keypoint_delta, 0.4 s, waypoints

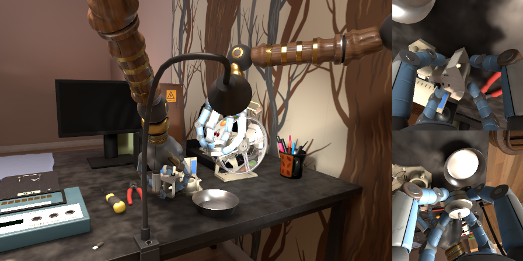R 64 199 806, -25 94 -24, -42 -33 -84, 46, tips 0 -36 177, 36 1 179, -1 29 175, -33 1 177. L -88 339 840, 8 92 39, -14 40 -91, 70, tips 0 44 178, 45 1 178, 0 -45 178, -42 0 178. Camera 383, 1 19 98, 100 -3 0

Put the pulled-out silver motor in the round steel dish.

R494524467506497503524514522t500533481i450492460m506479492r543489469 L489472492499509477509489522t500513501i512499501m500488501r486500501
